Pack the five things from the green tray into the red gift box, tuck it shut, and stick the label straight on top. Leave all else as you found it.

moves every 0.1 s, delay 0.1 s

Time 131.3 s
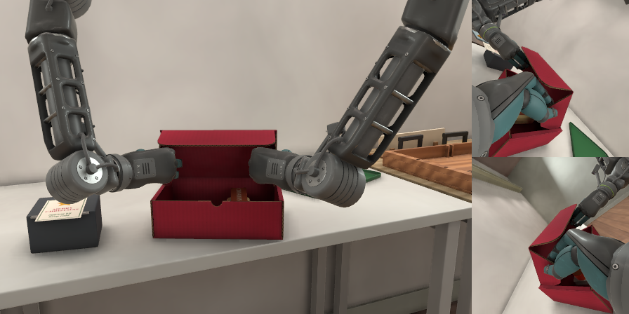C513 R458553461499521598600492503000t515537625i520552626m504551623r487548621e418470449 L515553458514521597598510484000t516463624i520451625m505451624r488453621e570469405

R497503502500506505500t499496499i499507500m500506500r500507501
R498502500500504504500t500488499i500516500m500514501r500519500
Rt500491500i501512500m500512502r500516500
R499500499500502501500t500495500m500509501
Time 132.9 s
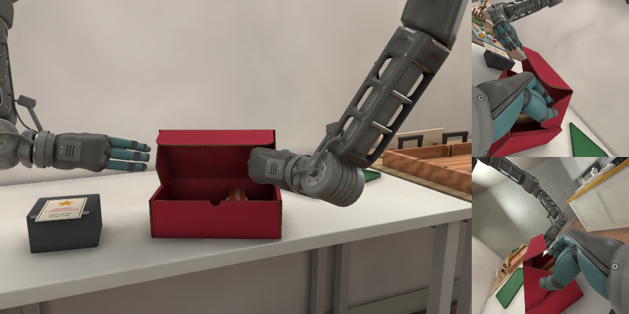C513 R445544447557529577582490443056t515512624i521582625m504582625r487582622e380460465 L514553458514521597598509484000t516463624i520451625m505451623r487454620e570469404

R499461480481479493500 L499503500501500499500
R502464482481479493500 L498505500502500499500
R507469487480480493500 L499506500503499499500t498476490i499511496
R511474492480480494500 L500506500504498498500
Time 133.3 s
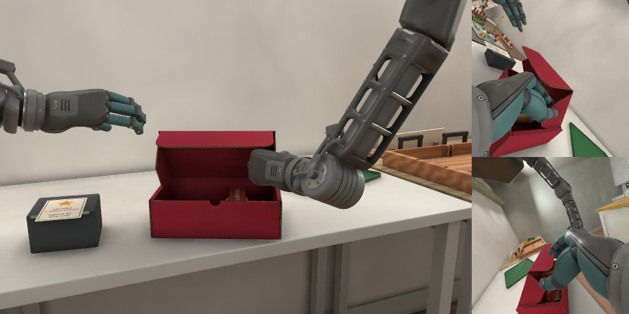C513 R445528438538546580592469474056t515511624i521582625m504582625r487582622e376451457 L514554458514520597598509484000t516463624i520451625m505451623r487454620e568469405

R516481496480480494500 L500507499504498498500
R521486500480480493500e504490481 L500507498505498498500
R526492506481480493500 L501507498505499498500
R531497511481480494500 L501507498505499498500
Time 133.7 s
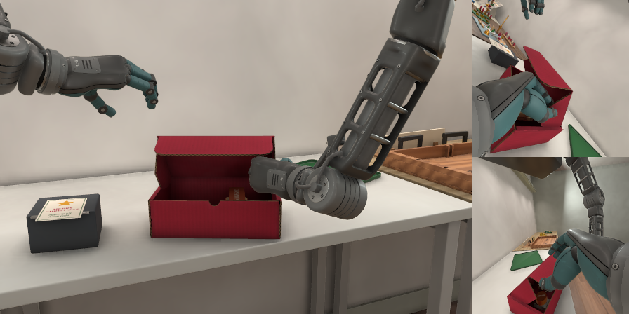C513 R450521436521566572590458512056t515511624i521582625m504582625r487582622e375446450 L514556457511514598599507487000t516463624i519450625m505451624r487453621e564472408

R536502515480480494500 L501506499503499498500
R539505518480480493500 L501504499502499498500
R541507519480480493500
R541509521480480493500
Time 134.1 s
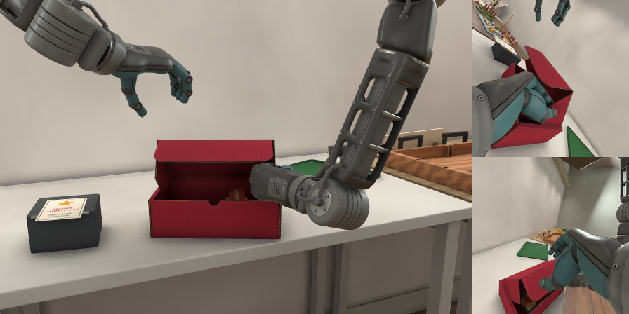C513 R463521441510583555577459548056t515511624i521582625m504582625r487582622e381446443 L514558456510508599599505489000t516463624i519450625m505450624r487453621e559474411

R541509520480480493500
R540509521480481493500
R538512519481482494500
R533515518483484495500
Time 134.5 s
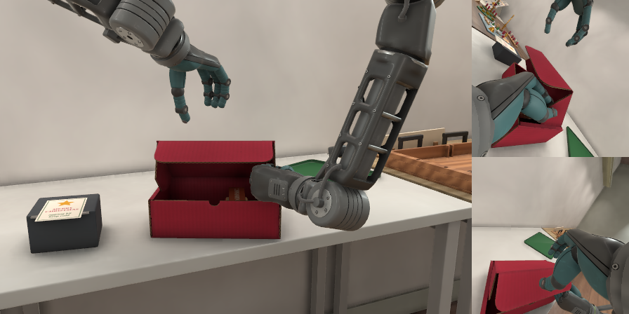C513 R480526449506595532555470578056t515511624i521582625m504582625r487582622e391449437 L514558456510508599599505489000t516463624i519450625m505450624r487453621e559474411

R522518511489489496500
R509519505 Lt497477490r502505498
R501513501
R500505501500500500500
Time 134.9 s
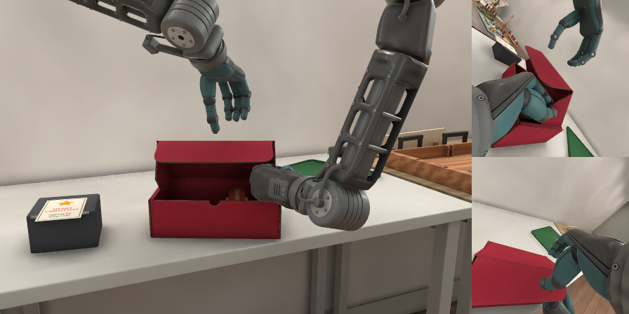C513 R490533453508598517540482590056t515511624i521582625m504582625r487582622e400452434 L514558456510508599599505489000t515463624i519450625m505450624r487452621e559474411

hold
hold
R499507499
R497514499501500499500
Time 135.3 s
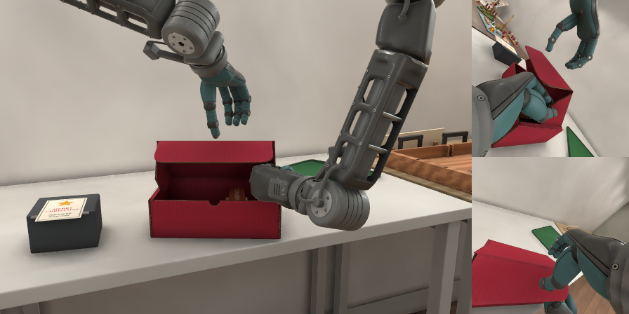C513 R490534453508598517540482590056t515511624i521582625m504582625r487582622e400453434 L514558456510508599599505489000t515463624i519450625m505450624r488452621e559474411

R496519499502500499500
R496519499 Lt498482493i500509497m500502499r500503498
R498515499501500500500 L502501500501498498500t499494498i500503499m500501500r500501499
R500511500 L503501500501497497500t500501500i500499500m500499500r500499500
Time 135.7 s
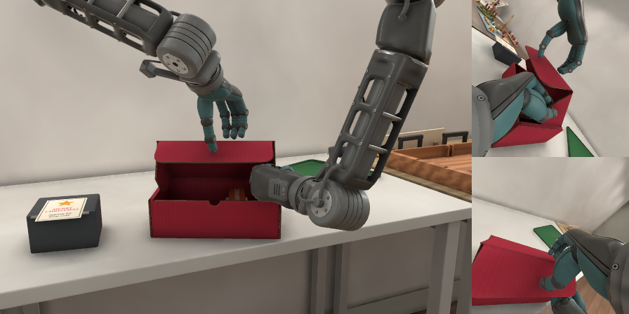C513 R488542453508598519540480589056t515511624i521582625m504582625r487582622e402456436 L514558456510508599599505490000t515463624i520450626m505450624r488452621e559474411

R500506500 L505501500501497496500t500503500i500497500m500497500r500497500
L505500501500497496500t500505500i499495500m500495500r500495500
Lt500513500i500480499m500485501r499481500
Rt501500501 L503500500500498499500t500509500i501478498r500484500
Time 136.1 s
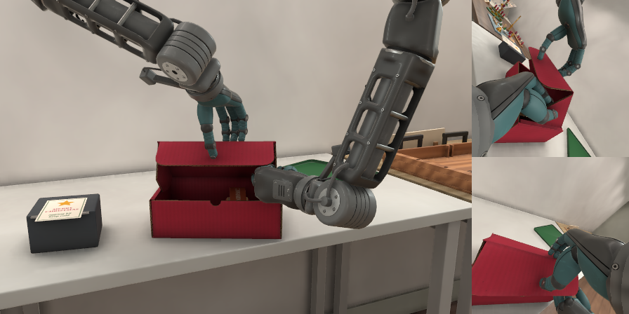C513 R488544453509598519540479589056t514511624i521582625m504583625r487584622e403457437 L515558456506507600600500494006t515467625i519447626m505446624r488447621e562474411

L501500495500495500500t500504500i502484497r500488500
L501499489500490499500i501497500
Rt501500500 L502498480501482498500i501503501m499499500r500499500
Rt501500500r501498500 L504498476501476498500
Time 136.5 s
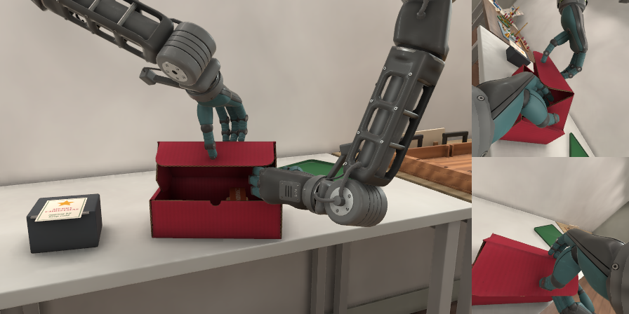C513 R488544453508598519540479589056t515511625i521582625m504583625r487584622e403457437 L515558453496507600600499504027t515474625i520430625m505434625r487432621e565473411

L511499479501472499500m500499500
L518499486500472499500t500506500i500495500m500493500r500494500
L526497497498472499500t500517500i500484500m500483500r500487501
L531494506495476500500m500484500r500487500
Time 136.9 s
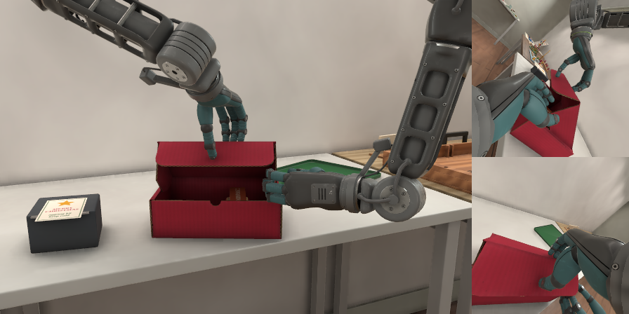C513 R488544453509598519540479589057t515511625i521582625m504583625r488583622e403457437 L519557445459507591591497541033t515477625i521429625m504429625r487429622e576471417

L530486521488488500500i500490500m500490500r500489500
L525478532481501500500
Rr499498500 L522471539476508499500
L522469542474510499500
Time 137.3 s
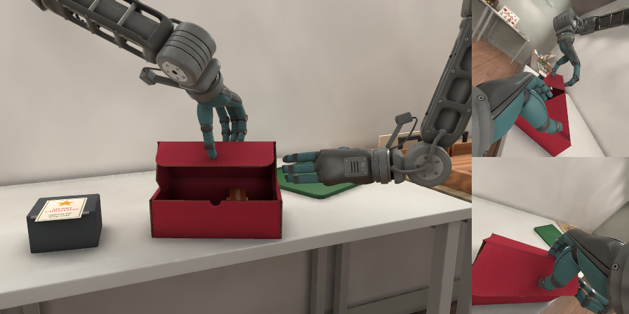C513 R488544453509598519540479589057t515511625i521582625m504583625r488583622e403457437 L530551454448524582585507552060t515491625i521416625m504416625r487415622e595461423

L517472542473511498500
L509477539473511499500
Rt500501499 L498485537473511499500
L490492535473511499500
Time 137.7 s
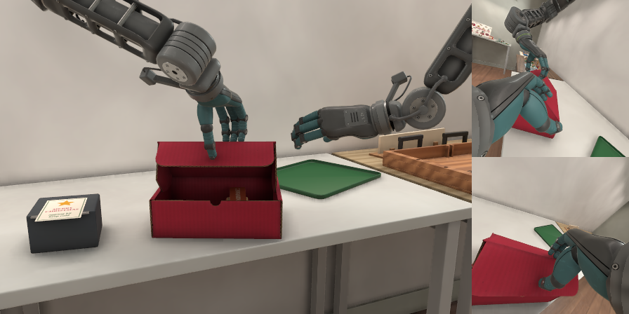C513 R488544453509598519540479589057t515511625i521582625m504583625r487583622e403457437 L536542471462556573592520532060t515491625i521416625m504416625r487415622e610444424

L480501532473511498500
L471508529473511498500
L461514527473511499500
L455519525473511499500
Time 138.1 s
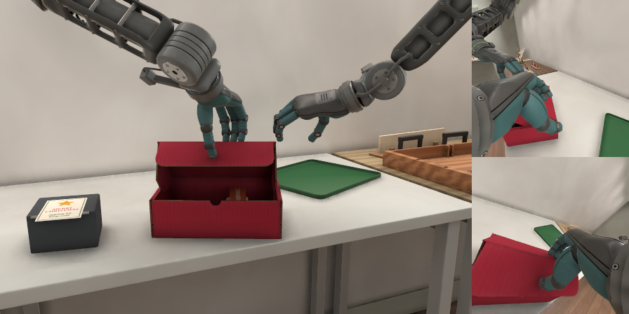C513 R488544453508598519540479589056t515511624i521582625m504583625r487583622e403457437 L528544483474582551596525508060t515491625i521416625m504416625r487415622e613442430

L452522524473511498500
L452523523473511498500
L452523524473511498500
L452524524473510498500
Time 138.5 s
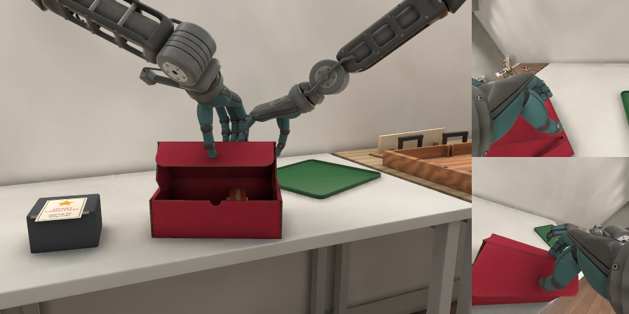C513 R488544453508598519540479589056t515511624i521582625m504583625r487583622e403457437 L508554491482596520596521483060t515491625i521416625m504416625r487415622e604454445

Rt500500501r500497499 L454526523474510498500
L458530520475510498500
L470533511483507499500
L485534503492503499500
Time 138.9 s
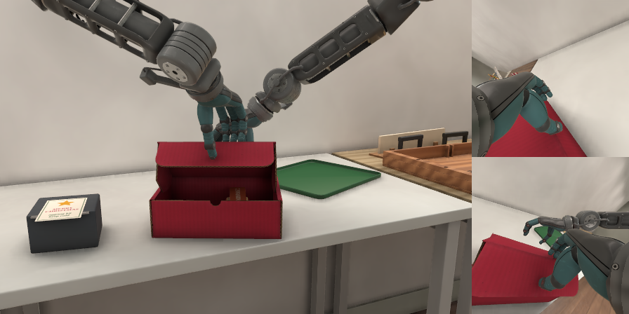C513 R488544453508598519540479589056t515511625i521582625m504583625r487582621e403457437 L490566499486598487593509464060t515491625i521416625m504416625r487415622e586462469

Rr500499500 L497527494
Rr500499501 L500516493
L500507493
Rr500500501
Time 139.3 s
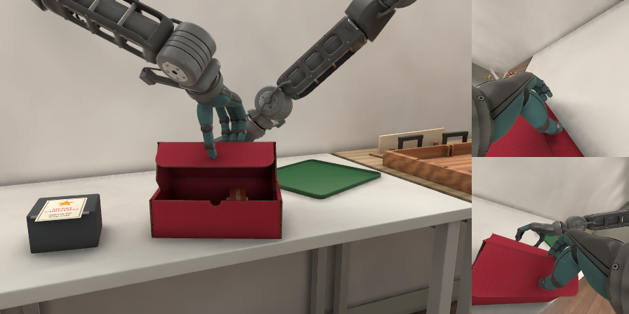C513 R488544453508598519540479589056t515511625i521582625m504583625r487582621e403457437 L488575497486598483592507463060t515491625i521416625m504416625r487415622e576464477

hold
hold
R501501501504500498500 L501500499
R502502502507500497500 L502500498
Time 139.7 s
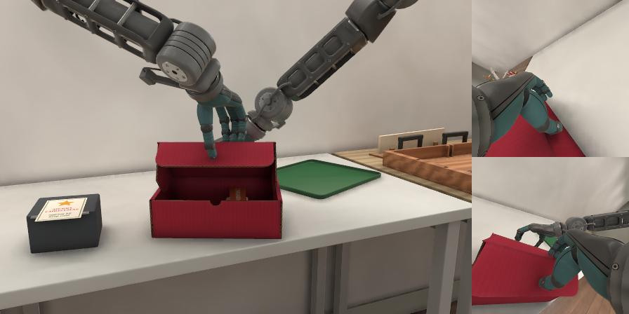C513 R488544453509598519540479589056t515511625i521582625m504583625r487583622e403457437 L488575496486598484593507463060t515491625i521416625m504416625r487415622e576464476

R502504502511500495500t500500499
R500507501512500494500
R499511501513500494500t499501499r500501500
R499513501512500495500t499501500
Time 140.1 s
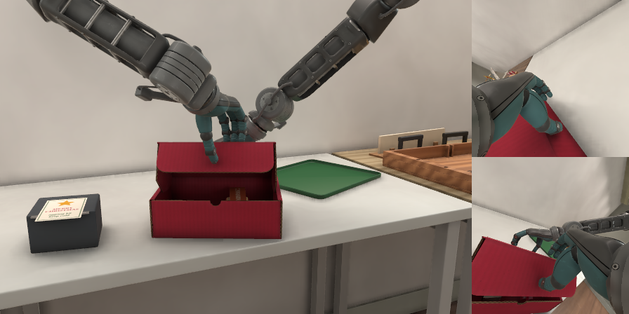C513 R488546454515593534538463585057t515511624i521582625m504583625r487582622e406460440 L489575496486598484593507463060t515491625i521416625m504416625r487415622e576464475

R500512504509500496500
R500512507505500497500
R500511509501500499500
R500511508498500501500
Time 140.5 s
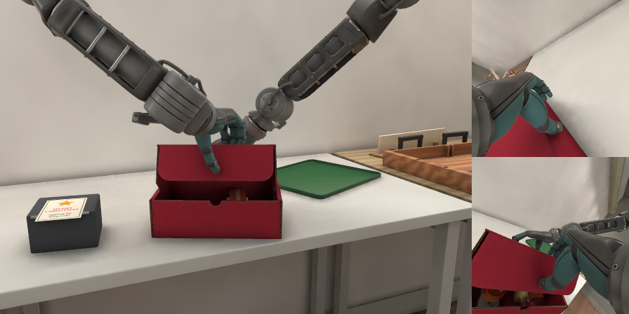C513 R489550456520588544536452580057t514511624i521582625m504583625r487583622e411464443 L489575496486598484593507463060t515491625i521416625m504416625r487415622e576464475

R500512506497500502500t501502501r500499499
R500514503497500502500t502502501
R501514500497500502500 Lt499500500
R501513498r500499500
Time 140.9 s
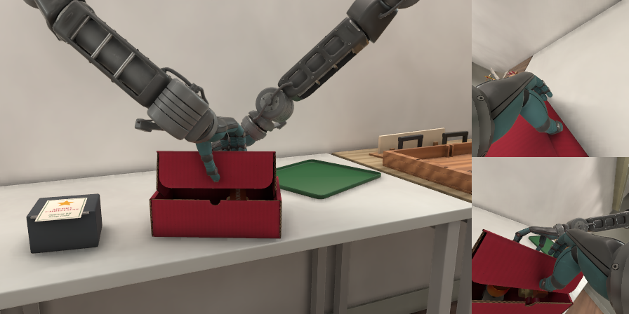C513 R488555457518590540537456582058t513510625i521582625m504583625r487583621e412466444 L489575496486598484593507463060t516491625i521416625m504416625r487415622e576464475

R500512497t502504500i500498500
R500512496499501500500t501509499i500496500m500497500
R500511497
R500509498499500501500 L500500500t498500499
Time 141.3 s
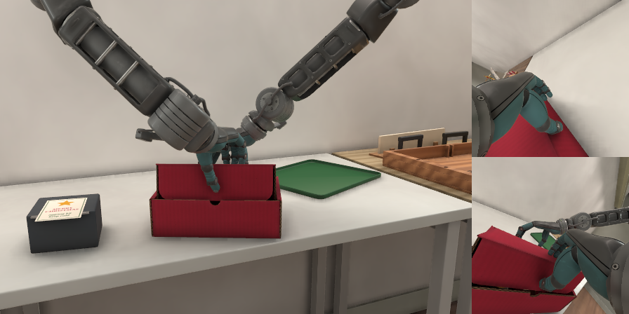C513 R488560456518590539537457582056t514511624i521580625m504584625r487583621e416467444 L489575496486598484593507463060t516491625i521416625m504416625r487415622e576464475

Rt501506500
Rr500499500
hold
Rt502504500 Lt498500500
R500501500t501502500i500499500m500499500
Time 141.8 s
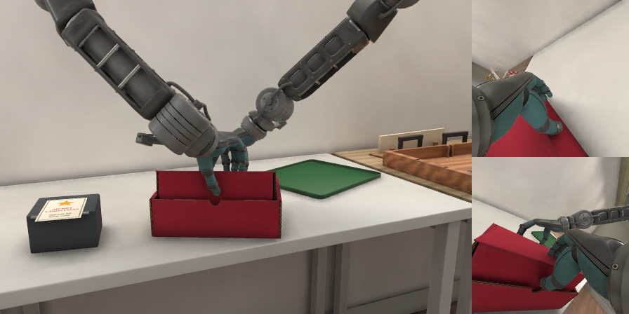C513 R489561455517591539537458583055t513512624i521580625m504583625r487582621e418467445 L489575496486598484593507463060t516490624i521416625m504416625r487415622e576464475

R499503499497501501500t500501500
R499505498495502502500t500499500i500501500m500501500r500501500 Lt497501501
R499507497492502504500t500498500i500503500m500503500r500504500
R499508495490501505500t501496500i500505500m500505500r500506500
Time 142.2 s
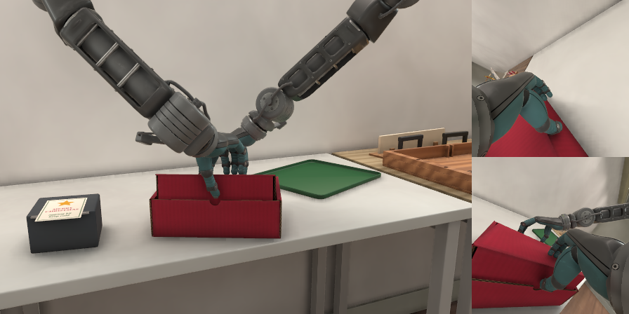C513 R488562455516592534539462584058t513510624i521581625m504584625r487582621e417467445 L489575496486598484593507463060t515491625i521416625m504416625r487415622e576464475

R499509495488500506500t501495500i500509500m500506501r500506500
R499509497488500506500t501496500i500508500m500506501
R500509499490500505500t501498500
R500510500493500504500i501500500m499503501e500502503 Lt498501499
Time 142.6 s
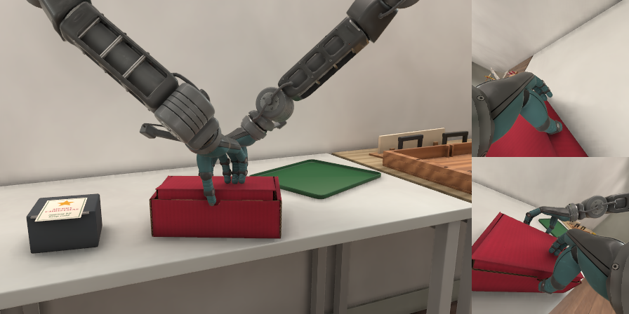C513 R488566453509598519541479589071t514505624i521590625m504591625r487589621e415466443 L489575496486598484593507463060t515490625i521416625m504416625r487415622e576464476

R500509500496500502500t501500500i500498500e502505507
R500507501498500501500i500498500e502506508
R500504500m500501500
R500503500m500499500
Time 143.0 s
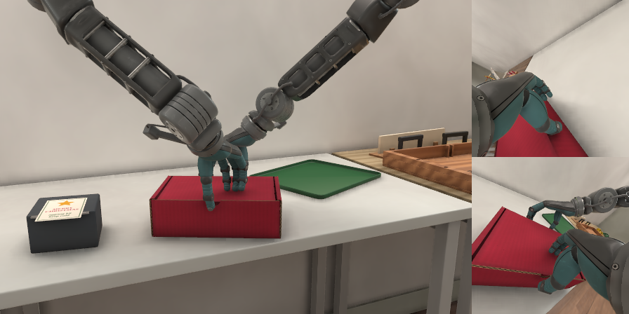C513 R488569452507599514542484589071t515505624i521589625m504592625r487589621e415467445 L489575496486598484593507463060t515491624i521416625m504416625r487415622e576464475

hold
hold
R500493497
R499484494499501500500t500506500i500494500m500494500r500493500
R498473492499503497500t500512500i500488500m500488500r500487500 Lt498501500
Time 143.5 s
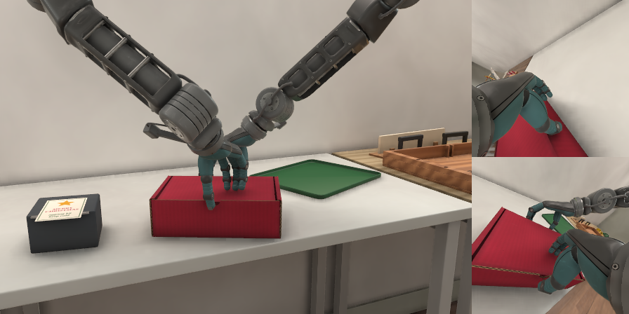C513 R488567452507599514542484589070t515505624i521588625m504591626r487589621e415467445 L489575496486598484593507463060t515490624i521416625m504416625r487415622e576464475

R497469493499507493500t500512500i500488500m500488500r500488500 L500498500
R495472497499513487500t500511500i500489500m500488500r500490500 L500491502
R494477500499517483500t500503500i500495500m500493500r500495500 L500482505t499494500i500506500m500506500r500506500
R493480502499520481500t500502500i500496500m500495500r500497500 L501472506502500503500t500488500i500512500m500512500r500512500
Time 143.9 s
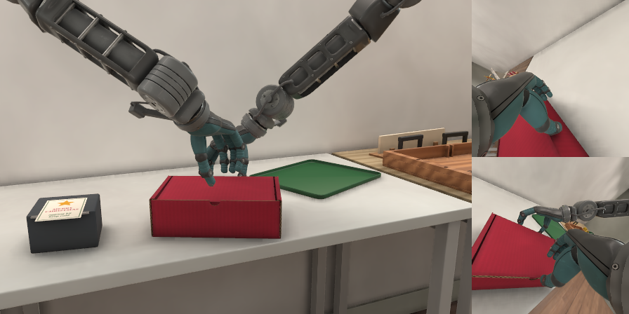C513 R487556450521597511551480584041t515519624i521574626m504576625r487574621e402463446 L489573496486598484593507463060t514491624i521416625m504416625r487415622e577464475

R494481502499520480500t500503500m500496500 L503464504504499507500t501488500i500512500m500512500r500512500
R493482502499521480500t500502500i500498500m500499500 L505458497507498515500t501497500i500503500m500503500r500506500
R493482502498521481500t501509498i500494499m500497499 L506454489509497521500t501495499i500503499m500501499r500505500
R491482501498522482500t500501500i501500500m500499500 L510455478510496524500t500498500i500503500m500504500e528470509
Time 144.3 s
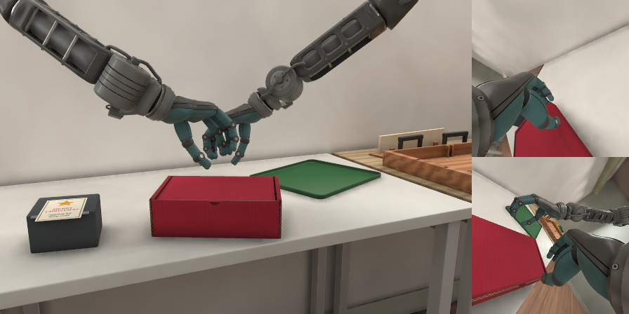C513 R485548450548588500566464566036t515521624i521571625m504573625r487572621e385463463 L489558497472596490591523466039t515480624i521427625m504426625r487427622e587459473

R490482499499522483500i500502500 L512458469511496524500t500497500i500504500e524475503
R488482498500523484500 L513469459509497520500t500500501i500500501m500499500e520486490
R487481497500524485500 L514481450507498516500t501490498i500505499m500502499
R486481495500525486500 L514491444505498511500t500498500i500501500m500501500
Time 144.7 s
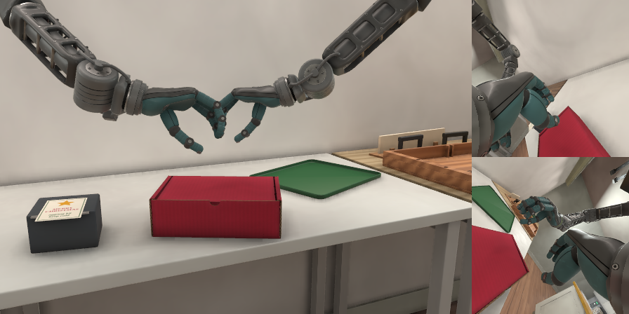C513 R481539449564574481573448544034t515522624i521571625m504571625r487572621e378461484 L493542484446584501581553475033t515477624i521430626m504429625r487430622e598449473

R484481494500525488500 L515496444503498508500t500494499i500504499m500503500
R483481492501526489500 L515497444502499507500t500503501i500498501m500500501
R482481491502526489500 L515497444503499507500
R481481490503527490500 L514498443503499507500i500498500
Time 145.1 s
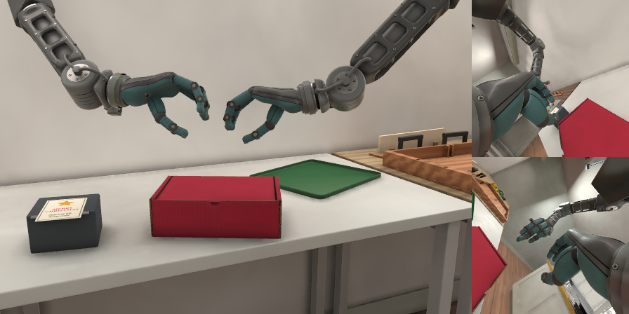C513 R475531445564564458575435516034t515522624i521572625m504571625r487572621e376458504 L499539461436576504574564479027t515473624i521432625m504431625r487430622e603450462

R481481489504527492500 L514498445503499507500t500502500
R479483489506527493500 L514498445503499507500
R479484487507527494500 L515498445503498506500
R478484486508527495500 L514498444503498506500
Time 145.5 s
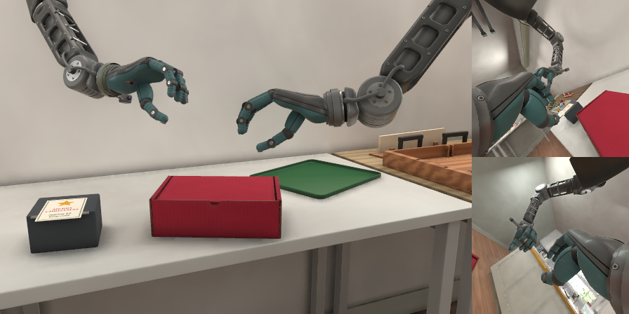C513 R466523439551561440567428483034t515522624i521572625m504571625r487572621e379454520 L505538438428569506568571483030t515476624i521431625m504431626r487430622e605452451

R478485486510526496500 L514497445503499506500
R477486484511526497500 L514497445503499507500
R477486483512525498500 L514497445503499507500
R478486483514524498500 L514498445503499506500
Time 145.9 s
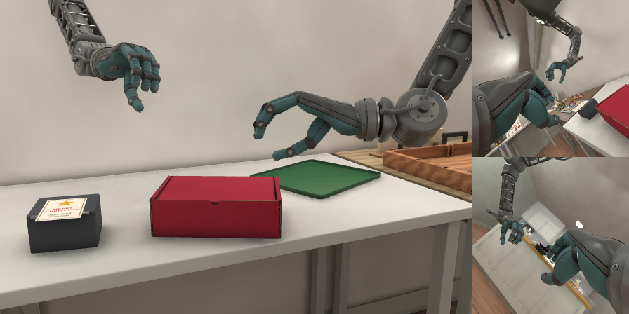C513 R455518433531569435551430450034t515522624i521572625m504571625r487572621e386450534 L511536416422562508561578488030t515476624i521431625m504431626r487430622e604455441

R478486482515524499500 L514498444502499506500
R479488482517523500500 L514498445503499506500
R479489482519521500500 L514498446503499506500
R480489480521519500500 L513498447503499506500
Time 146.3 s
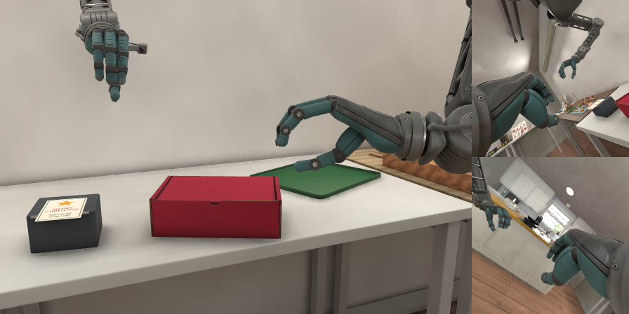C513 R446513426512583446530445422034t515522624i521572625m504571625r487572621e403448547 L517535393417555509554584492030t515476624i521431625m504431626r487430622e598459430

R481489480522517500500 L512498451502499506500
R483489481524515501500 L509498462502499504500
R484488480525513501500 L506499474501499503500
R486487480526511500500e522541451 L503500487
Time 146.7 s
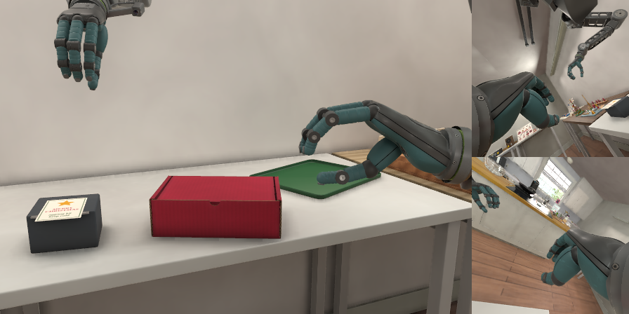C513 R438509419501596473510473404035t515522624i521572625m504571625r487572621e428457546 L522534375413548510548588495030t515476624i521431625m504431626r487430622e589464419

R488487480526509499500e493543440
R489488481526507500500e475539432
R491489483525506500500e469531430 L500500501
R494491487520504499500e469519442
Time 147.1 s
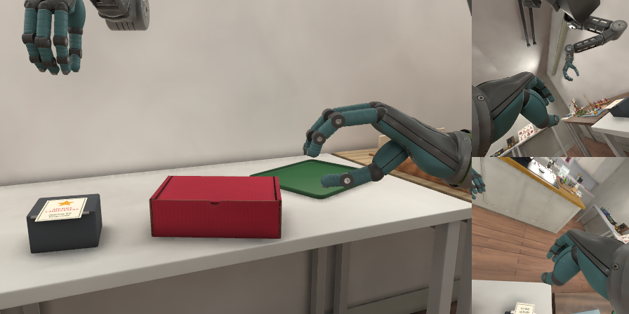C513 R433504412500600509498509400035t515522624i521572625m504571625r487572621e430473523 L522534373412547509547588495030t515476624i521431625m504431626r487430622e587465417

R495494492514503499500e474510459
R498497497508501500500e485503479
R499500499503500500500
hold
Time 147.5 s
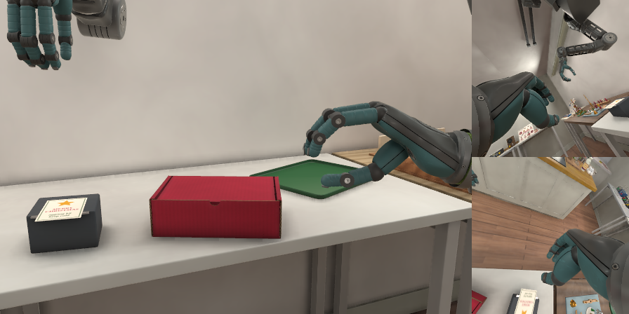C513 R432502409501597526494526404035t515522624i521572625m504571625r487572621e420478505 L522534373412547509547588495030t515476624i521431625m504431626r487430622e587465417

hold
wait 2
B500500498
B500500493
B499501484
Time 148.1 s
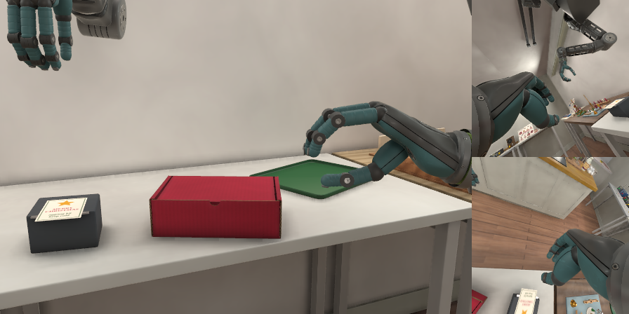C513 R431502410502597526494526404035t515522624i521572625m504571625r487572621e420478505 L522534373412547509547588495030t515476624i521431625m504431626r487430622e587465417

B498502475
B498502466
B498502459
B497502451
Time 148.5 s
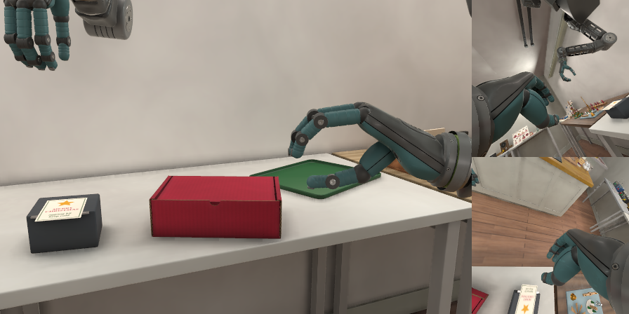C513 R428502414503597526488526404035t515522624i521572625m504571625r487572621e423478510 L516534372413547515546588492030t515476624i521431625m504431626r487430622e584465411

B496503444
B496503437
B496503431
B495503426
